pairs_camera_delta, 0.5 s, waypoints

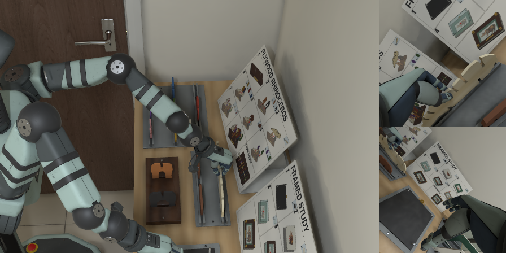R -77 322 1387, -1 65 76, 100 -4 5, 81, tips 13 -10 103, 18 89 104, 3 90 105, -11 90 102. L 100 146 1763, 0 65 76, -100 5 -4, 0, tips 12 -30 105, 14 -45 106, 6 -37 57, -8 -35 51. Base. Camera 1522, 1 -65 -76

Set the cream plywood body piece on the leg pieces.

R: position x=+0 y=+0 z=+0 | L: position x=-76 y=-37 z=-49 rotation rx=+0.5 ry=+0.1 rz=-0.7 grip=+1 thumb thumb_x=+0 thumb_y=-5 thumb_z=-1 index index_x=+1 index_y=+6 index_z=-2 middle middle_x=+0 middle_y=+0 middle_z=+0 ring ring_x=+0 ring_y=+0 ring_z=+0 | base forward=+0 left=+0 turn_left=+0.0
